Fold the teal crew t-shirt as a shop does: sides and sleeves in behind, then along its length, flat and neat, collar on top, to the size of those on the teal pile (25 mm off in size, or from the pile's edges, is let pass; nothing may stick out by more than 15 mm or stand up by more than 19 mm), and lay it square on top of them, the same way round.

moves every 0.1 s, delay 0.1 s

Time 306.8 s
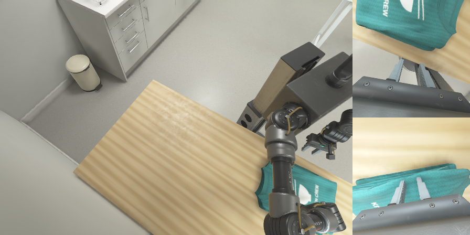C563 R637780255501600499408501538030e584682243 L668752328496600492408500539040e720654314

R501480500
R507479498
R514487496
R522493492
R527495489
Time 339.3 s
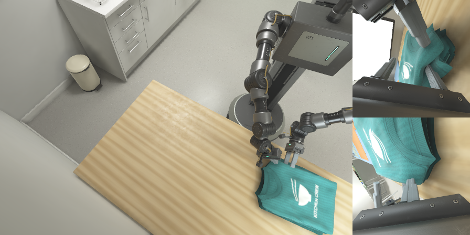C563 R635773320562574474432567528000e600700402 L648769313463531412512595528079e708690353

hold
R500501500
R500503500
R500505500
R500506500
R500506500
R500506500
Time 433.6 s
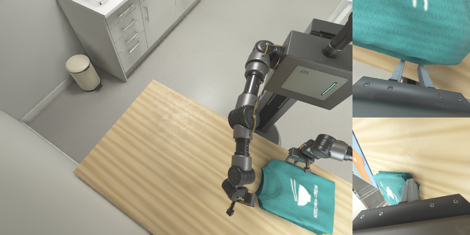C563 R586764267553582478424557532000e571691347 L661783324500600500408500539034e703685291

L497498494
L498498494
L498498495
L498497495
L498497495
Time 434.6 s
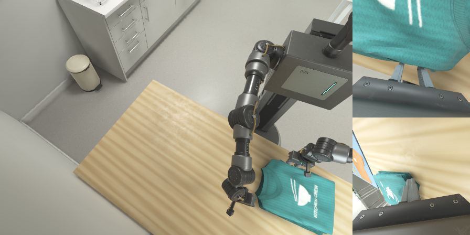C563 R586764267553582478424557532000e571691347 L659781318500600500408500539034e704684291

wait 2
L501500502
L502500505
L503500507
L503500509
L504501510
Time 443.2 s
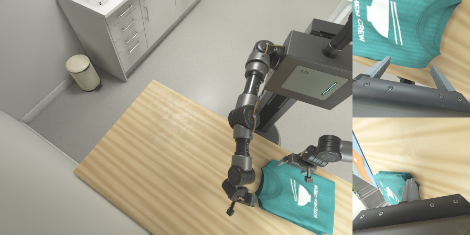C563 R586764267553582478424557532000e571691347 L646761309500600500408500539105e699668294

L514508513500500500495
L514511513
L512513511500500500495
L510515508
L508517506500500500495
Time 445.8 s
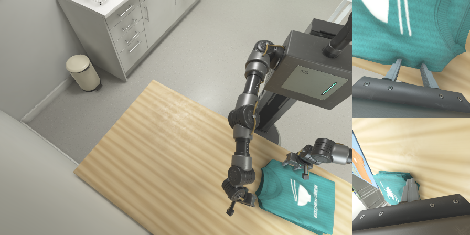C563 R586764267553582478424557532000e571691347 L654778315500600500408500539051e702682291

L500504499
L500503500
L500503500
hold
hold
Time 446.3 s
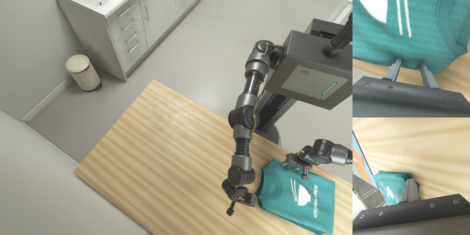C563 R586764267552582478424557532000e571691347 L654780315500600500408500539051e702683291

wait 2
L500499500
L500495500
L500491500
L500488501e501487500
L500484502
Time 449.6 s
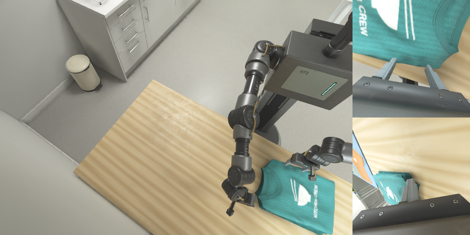C563 R586765267553582478424557532000e571691347 L654771312500600500408500539071e704675291

L494512499500500500495
L498513500
L499512499500500500495
L499511499
L499510498499500501495
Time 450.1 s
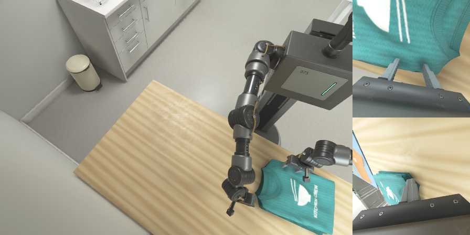C563 R586764267553582478424557532000e571691347 L652776312501600501408500539061e702680291

L500509499
L500508499500500500495
L500507499
L500505500500500500495
hold
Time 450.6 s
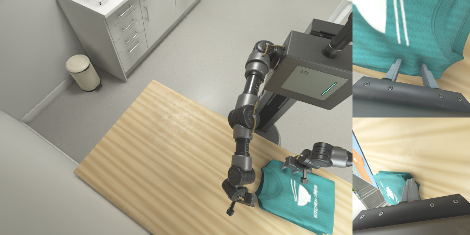C563 R586764267553582478424557532000e571691347 L652780311500600500408500539046e702682291

L501499500
L501496500
L500491500
L500487500
L499483498
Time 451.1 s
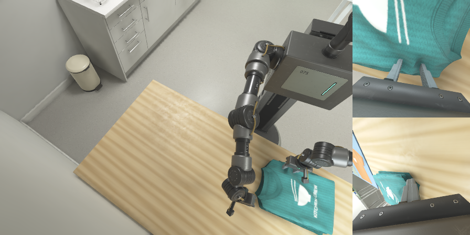C563 R586765267553582478424557532000e571691347 L652778311500600500408500539046e702681291

L498484496
L497490493
L496497489
L497504491
L498509496
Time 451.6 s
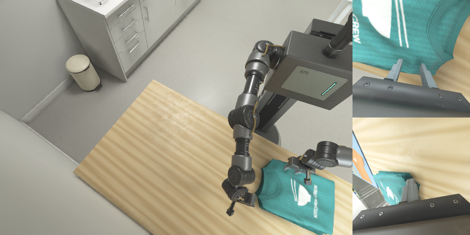C563 R586764267553582478424557532000e571691347 L650773308500600500408500539046e703677291

L499512499
L499512499
L499511499
L499509499
L500508499
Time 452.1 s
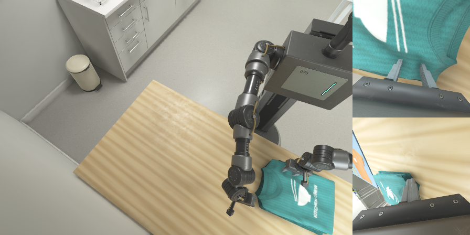C563 R586764267552582478424557532000e571691347 L650778307500600500408500539046e702682291

L500507499
hold
hold
L501499500
L501496500
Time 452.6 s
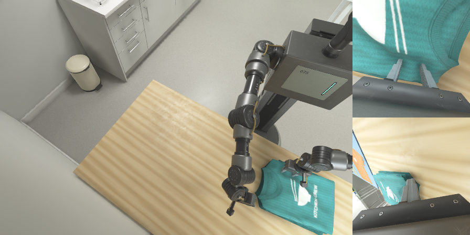C563 R586764267552582478424557532000e571691347 L650780307500600500408500539046e702683291

L500491500
L500486500e500486501
L500482501
L499481503500500500514
L499482507
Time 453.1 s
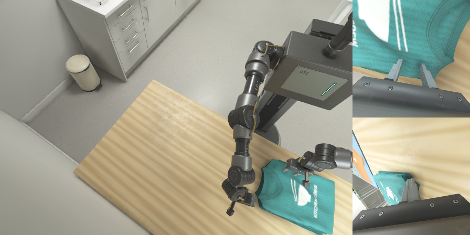C563 R586764267553582478424557532000e571692347 L650773307500600500408500539046e702677292

L499483509500500500524
L499486511
L499489509
L499494506
hold
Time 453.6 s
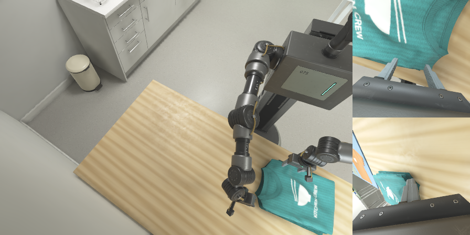C563 R586764267553582478424557532000e571691347 L649767311500600500408500539070e701673292

hold
L500500500
hold
L503500498
L508500495
L514501490
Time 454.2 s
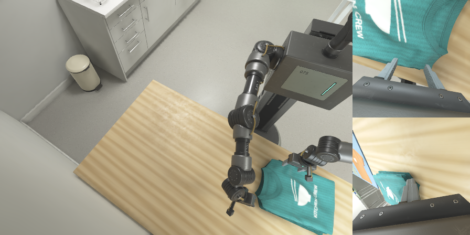C563 R586764267553582478424557532000e571692347 L650767311500600500408500539070e703673292

L519501487
L520501486
L518500488
L513500492
L507500496
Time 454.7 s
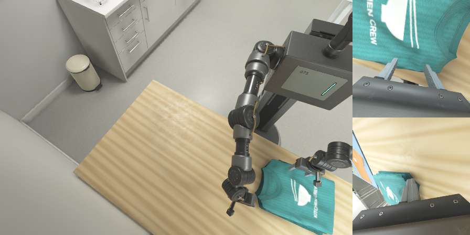C563 R586764267553582478424557532000e571692347 L658767305500600500408500539070e710673290

hold
hold
L498500497
L495499494499500500497
L492499489
L488498484498500501500
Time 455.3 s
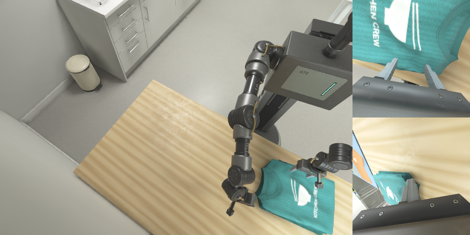C563 R586764267552582478424557532000e571692347 L658767303500600499408500539070e711673290

L484498479497500501500
L480498475496500501495
L477499470496500501500e482496504
L474499467496500502495
L473499465496500502500
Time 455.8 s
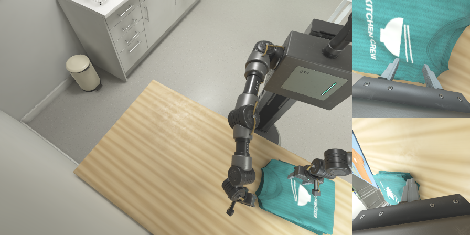C563 R586764267552582478424557532000e571691347 L650766293499600495408501539062e706672291

L472500464495500503495
L472500464495500502500
L471500465495500502495
L471501466495500502500
L471502466495500502496
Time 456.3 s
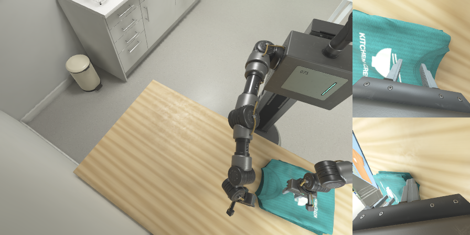C563 R586764267552582478424557532000e571691347 L637766276496599489408500539047e695673294

L471503464495500502500
L470504464495500503500
L472508465495500502500
L475513468496500501500
L479520475497500501500
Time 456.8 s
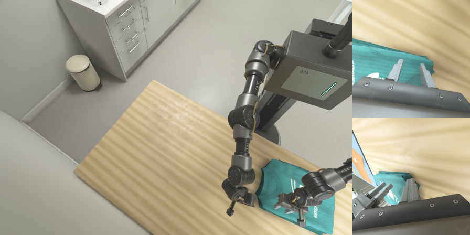C563 R586764267552582478424557532000e571691347 L623768259492598482408500539043e679680301

L484525483
L491525492
L495522497
L499517499
L500513500
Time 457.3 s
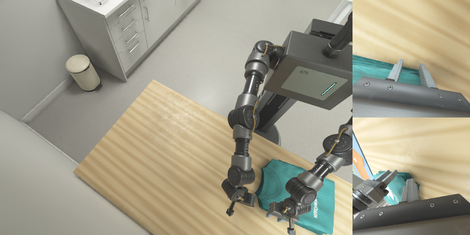C563 R586764267553582478424557532000e571691347 L616779252492598480408500539043e663698314

L500507500
hold
hold
hold
hold
L501500502
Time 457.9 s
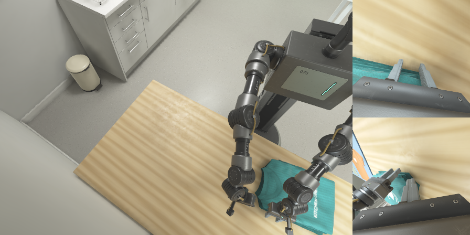C563 R586764267553582478424557532000e571691347 L616782252492597479408500539043e663700314

L501499505
L501499506
L501499506
L502499506
L501498507
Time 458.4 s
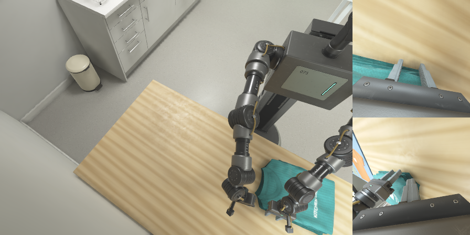C563 R586764267553582478424557532000e571691347 L617782254492597479408500539043e665697312

L502498506
L502498507
L503498506
L502498506
L503498506
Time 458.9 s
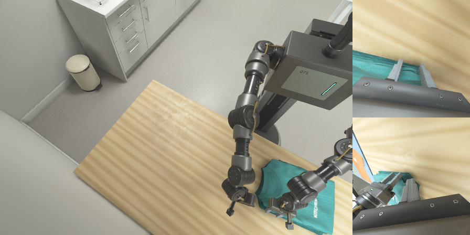C563 R586764267553582478424557532000e571691347 L618781257492597479408500539043e670693307

L503499506
L503499506
L502500505
hold
hold
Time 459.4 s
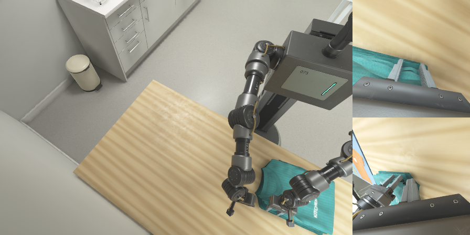C563 R586764267553582478424557532000e571691347 L619780259492597479408500539043e673691304

hold
hold
L499500498
L499500496
L497500494
L497500492
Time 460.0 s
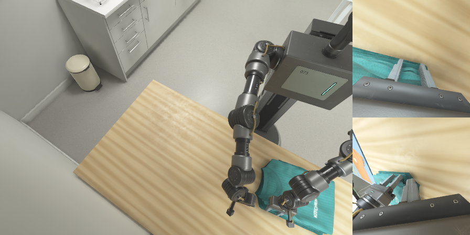C563 R586764267552582478424557532000e571691347 L618781258492597479408500539043e672692306

L497499490
L497498490
L498493491
L500489493
L504484494
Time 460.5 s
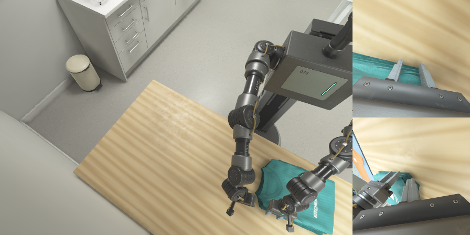C563 R586764267553582478424557532000e571691347 L617779254492598479408500539043e667694310

L508482498
L515480504
L521480511
L524482517
L524486519
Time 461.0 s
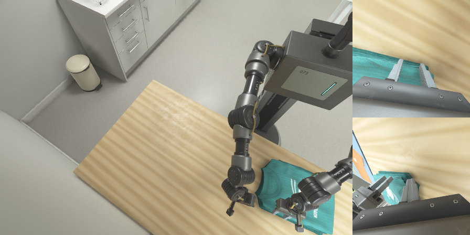C563 R586764267553582478424557532000e571691347 L624770256491597479408500539043e681683300

L520491517
L514495513
L507499507
L503500503
hold
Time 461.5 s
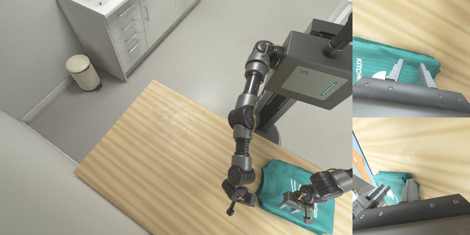C563 R586764267553582478424557532000e571691347 L630767262491597479408500539043e690679295

hold
L505500500502500500507
L511500500503500499519
L518499499504500498500
L521499498505500498524
L524498497506500498500
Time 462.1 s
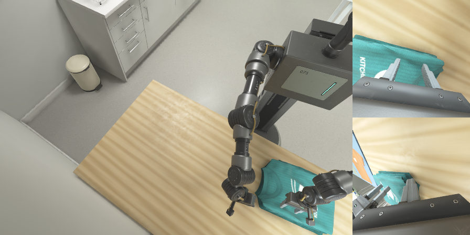C563 R586764267553582478424557532000e571691347 L635767261493598483408500539069e694679294

L523498498506500497506
L520498499505500497500
L515499499504500498500
L509499500503500499500
hold
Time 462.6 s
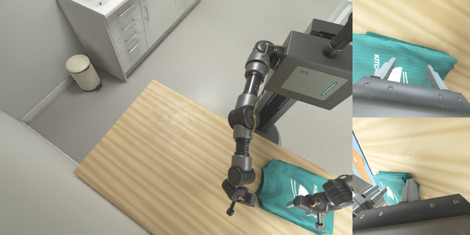C563 R586764267553582478424557532000e571691347 L644766260497600491408500539080e698678293

hold
hold
L499501492499500500495
L498504484
L498508479
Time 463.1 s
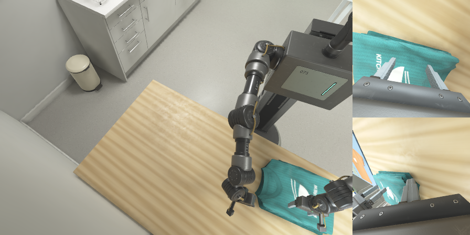C563 R586764267553582478424557532000e571691347 L645766260497600492408500539080e698678293

L497511481499500501495
L498513485
L499513490499500500495
L500513495499500500500
L500513499499500500495
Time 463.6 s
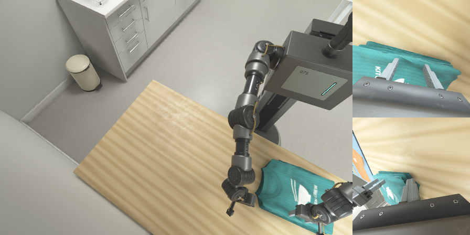C563 R586764267552582478424557532000e571691347 L644772251497600491408500539065e691684295

L500512501
L501511502500500500495
L501511502
L501510502500500500495
L500509502
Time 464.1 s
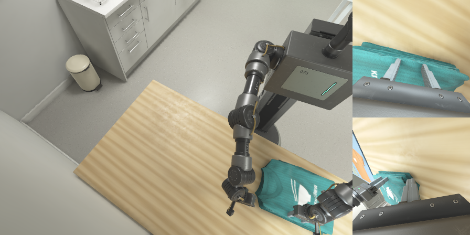C563 R586764267552582478424557532000e571691347 L644777252496599491408500539055e692687295

L500507501500500500495
L501505501
L501503500500500500495
L501500500
L500497500
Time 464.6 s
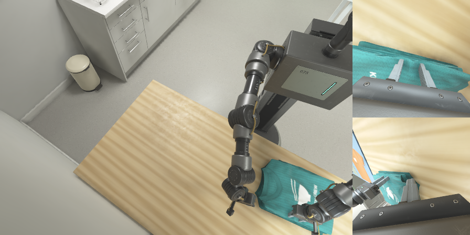C563 R586764267552582478424557532000e571691347 L644779252496599490408500539041e692688295

L500492500
L500487500
L500483500
L499482501
L491486503
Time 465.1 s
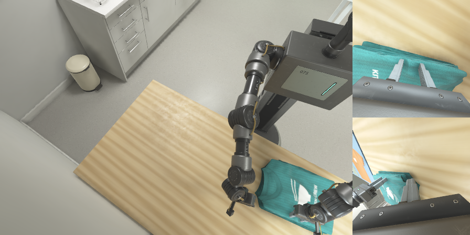C563 R586764267553582478424557532000e571691347 L644774252496599490408500539040e693684294

L481490506
L471494510
L466496513
L464499515
L465501515
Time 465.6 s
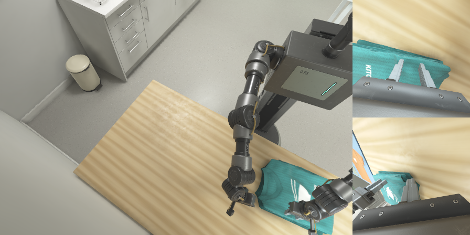C563 R586764267553582478424557532000e571691347 L633770256496599490408500539040e680684300

L470504512
L477507509
L487510506
L495511503
L500512501
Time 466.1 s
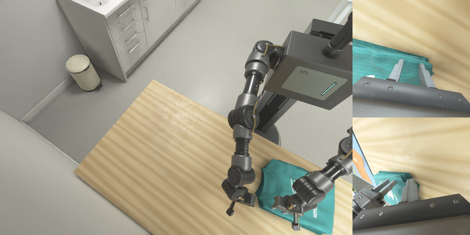C563 R586764267553582478424557532000e571691347 L622773261496599491408500539040e669688307

L502512502
L501512502
L501510502
L501509501
L501507501
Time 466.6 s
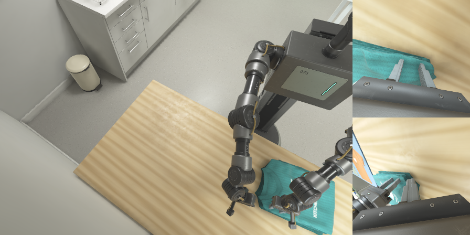C563 R586764267553582478424557532000e571691347 L622779262496599490408500539040e670692307

hold
hold
L500500500
L500497500
L501491501
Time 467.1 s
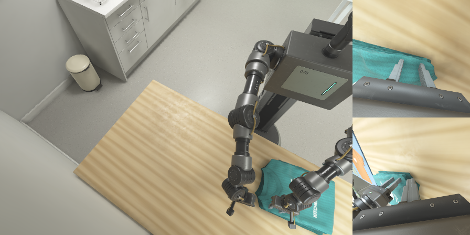C563 R586764267553582478424557532000e571691347 L622779262496599490408500539040e670692307

L501487501
L500483500
L500484501
L504489507
L508496513
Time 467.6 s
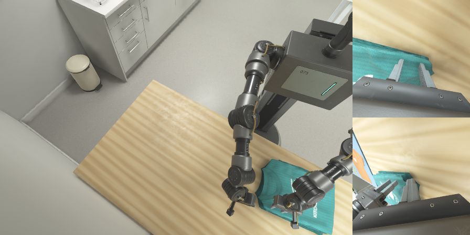C563 R586764267553582478424557532000e571691347 L622773262496599490408500539040e671688306

L507503511
L504509506
L501512502
L500512502
L500511502
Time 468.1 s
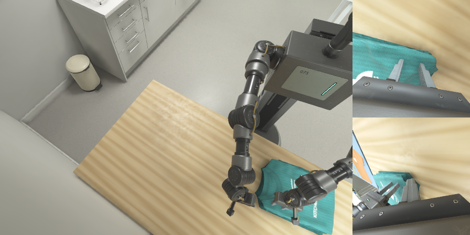C563 R586764267553582478424557532000e571691347 L624776266496599490408500539040e677687302

L501511501
L501509501
L500507500
L500504500
hold
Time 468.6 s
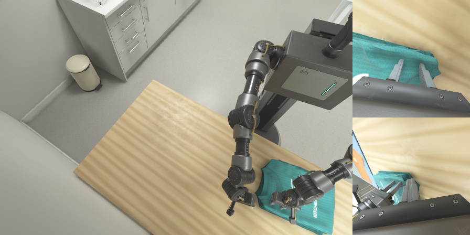C563 R586764267553582478424557532000e571691347 L624780266496599490408500539040e676690302

L501500500
L501497500
L500491500
L500486500
L500483500
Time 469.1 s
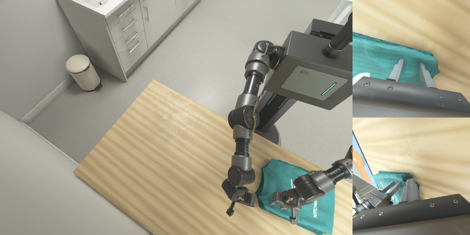C563 R586765267553582478424557532000e571691347 L624778266496599490408500539040e677689302

L501483502501500500495
L503481505502500499500
L506480509504500499500
L508480512504500498500
L509481512505500498500e508482496
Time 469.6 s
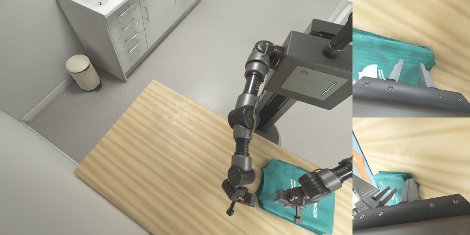C563 R586764267553582478424557532000e571691347 L626768269497600494408500539040e680682300

L508485511505500498500e501483501
L506489507505500498495e500487501
L503495504
L501498501502500499495
hold
